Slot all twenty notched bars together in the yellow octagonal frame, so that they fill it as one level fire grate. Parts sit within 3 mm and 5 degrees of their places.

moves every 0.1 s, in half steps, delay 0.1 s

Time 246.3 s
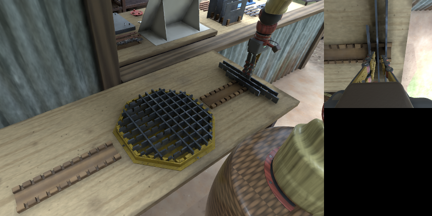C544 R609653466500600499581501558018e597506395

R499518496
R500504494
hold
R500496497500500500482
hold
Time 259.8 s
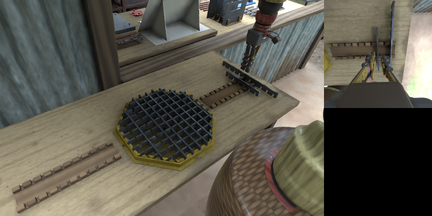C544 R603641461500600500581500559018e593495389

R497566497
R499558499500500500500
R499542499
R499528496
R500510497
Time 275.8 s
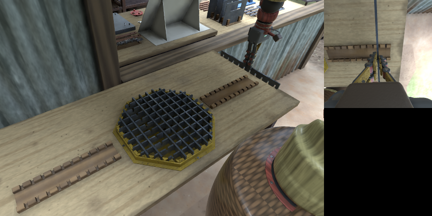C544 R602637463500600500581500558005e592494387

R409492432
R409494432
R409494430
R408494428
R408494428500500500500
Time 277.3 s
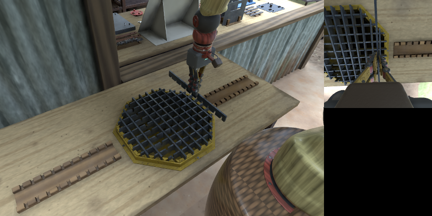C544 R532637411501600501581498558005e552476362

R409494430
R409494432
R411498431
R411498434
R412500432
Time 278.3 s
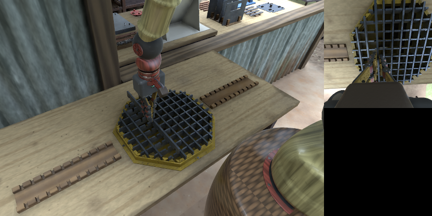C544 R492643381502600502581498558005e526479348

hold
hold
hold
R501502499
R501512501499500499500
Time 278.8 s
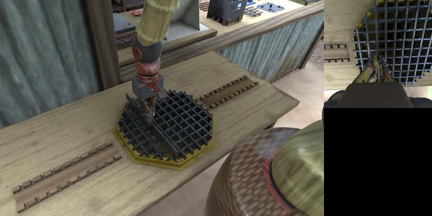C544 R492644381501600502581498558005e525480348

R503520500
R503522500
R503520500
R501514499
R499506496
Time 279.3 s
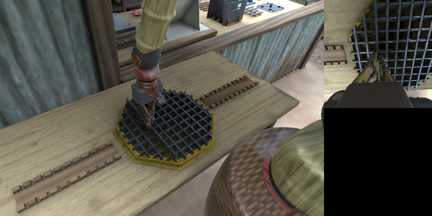C544 R492651381502600501581498558005e522485351

R497500494501500501500
R507496499
R517496503
R513498501
R504500499499500499500
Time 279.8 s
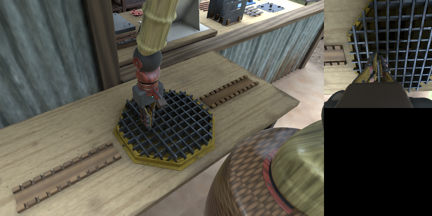C544 R492652381500600501581499558005e523485352

R501502499
R501500499
hold
hold
R503496500499500499510
R503496500499500499507
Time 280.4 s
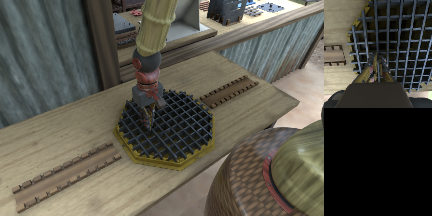C544 R492653381501600500581499558005e522487352

hold
hold
hold
hold
hold
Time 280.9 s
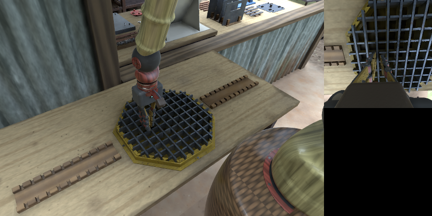C544 R492652381502600500581499558013e522487352

hold
R503474497
R503448497501500501540
R507416496501500501540
R516398487500500500540
R525390477500500500540
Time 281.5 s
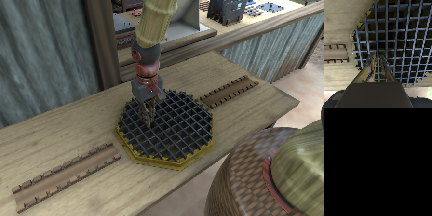C544 R492641381501600500581499558013e529476345

R538398465499500499540
R551410452499500499540
R556426446499500499540
R551446452499500499540
R537462466499500499540
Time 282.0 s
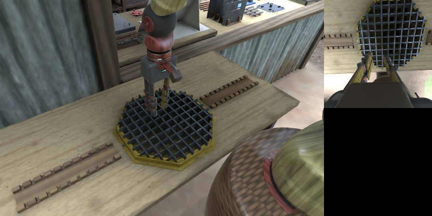C544 R503618370501600501581499558045e545460330

R520480483499500499540
R507492496499500499540
R501498499499500499540
R501498499500500500540
R506496497500500500540
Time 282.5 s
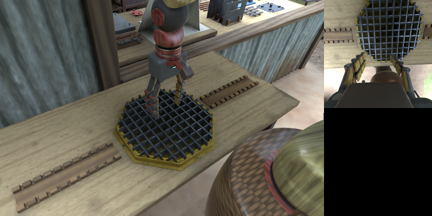C544 R506615367502600500581498558089e547458327

R506496497500500500538
hold
hold
hold
hold
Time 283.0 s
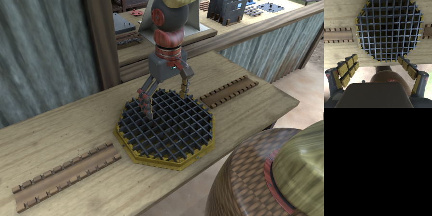C544 R506615367502600500581498558132e547458327

hold
hold
hold
hold
hold
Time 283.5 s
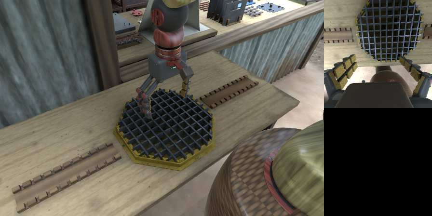C544 R506615367502600500581498558132e547458327

hold
hold
hold
hold
hold
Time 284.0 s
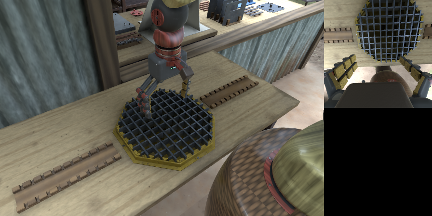C544 R506615367502600500581498558132e547458327

done
